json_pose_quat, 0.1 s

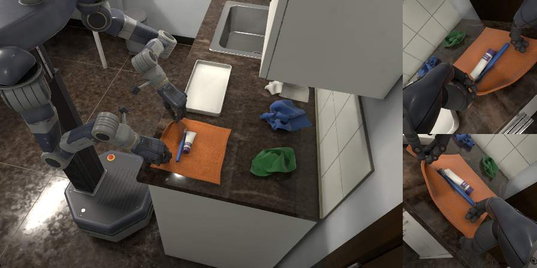R 409 -159 927, 6 2 -100, 96 27 7, 39, tips 15 20 125, 24 74 126, 6 74 125, -10 40 66, -22 39 60. L 429 18 960, 7 -2 -100, -96 28 -7, 0, tips 17 -44 122, 24 -55 125, 5 -52 124, -11 -43 56, -22 -41 51. Base. Camera 658 -655 1761, -11 61 -79, 97 23 3
{"right": {"position": [0.409, -0.159, 0.927], "rotation": [0.020, 0.605, 0.795, 0.027], "gripper": 0.039, "thumb": [0.015, 0.020, 0.125], "index": [0.024, 0.074, 0.126], "middle": [0.006, 0.074, 0.125], "ring": [-0.010, 0.040, 0.066], "little": [-0.022, 0.039, 0.060]}, "left": {"position": [0.429, 0.018, 0.960], "rotation": [0.019, -0.600, 0.799, -0.029], "gripper": 0.000, "thumb": [0.017, -0.044, 0.122], "index": [0.024, -0.055, 0.125], "middle": [0.005, -0.052, 0.124], "ring": [-0.011, -0.043, 0.056], "little": [-0.022, -0.041, 0.051]}, "base": [0.000, 0.000, 0.000]}

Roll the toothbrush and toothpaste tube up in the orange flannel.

{"right": {"position": [0.409, -0.159, 0.926], "thumb": [0.015, 0.021, 0.124], "middle": [0.006, 0.073, 0.125], "little": [-0.021, 0.039, 0.060]}, "left": {"thumb": [0.018, -0.062, 0.114], "index": [0.021, -0.044, 0.121], "middle": [0.005, -0.044, 0.119], "ring": [-0.011, -0.043, 0.055]}}
